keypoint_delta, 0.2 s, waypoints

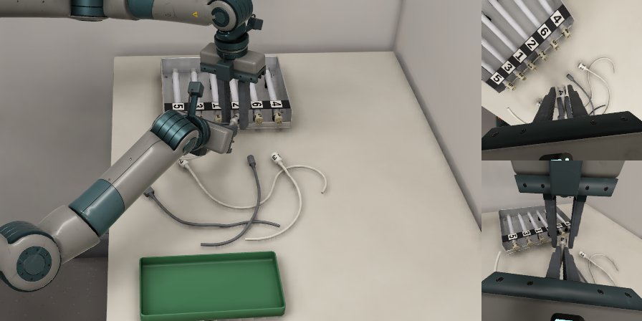R 23 1000 1282, 39 53 75, 89 0 -46, 7. L 37 994 1309, 8 99 -7, 89 -10 -45, 31. Camera 1102, 3 65 76, 100 -5 0

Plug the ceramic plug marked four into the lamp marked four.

R500500500506500497494500503 L476505509544480484547500481
